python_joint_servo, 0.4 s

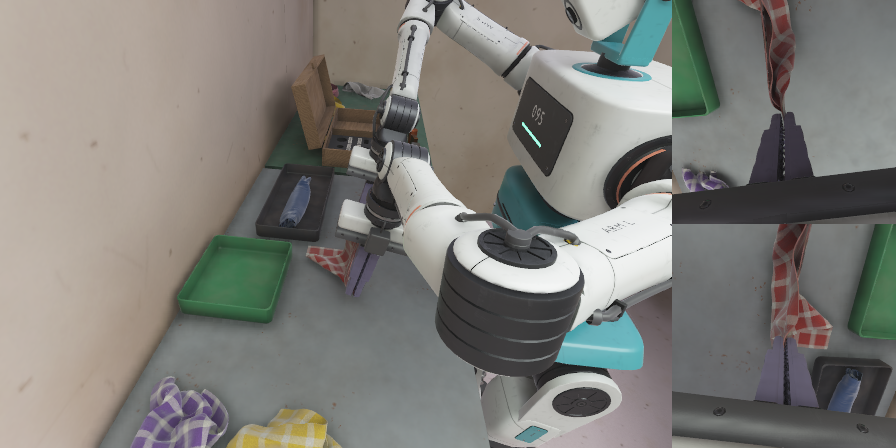R joints 120 19 -128 118 91 -55 2, 413 -83 128, 21 0 -98, 98 0 21, 3. L joints 94 39 -101 122 -103 80 -5, 411 128 128, 20 0 -98, -98 0 -20, 3. Torso joints 387. Base. Camera 409 623 624, 7 -81 -58, -99 -11 4
right.servo_j([2.088, 0.339, -2.227, 2.058, 1.594, -0.953, 0.040])
right.gripper.move(0.003)
left.servo_j([1.649, 0.676, -1.762, 2.130, -1.800, 1.395, -0.089])
left.gripper.move(0.003)
torso.move(0.387)
base.move(0.000, 0.000, 0.000)

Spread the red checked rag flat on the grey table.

right.servo_j([1.987, 0.315, -2.249, 2.160, 1.454, -0.941, 0.221])
right.gripper.move(0.000)
left.servo_j([1.557, 0.678, -1.825, 2.235, -1.898, 1.374, 0.033])
left.gripper.move(0.000)
torso.move(0.388)
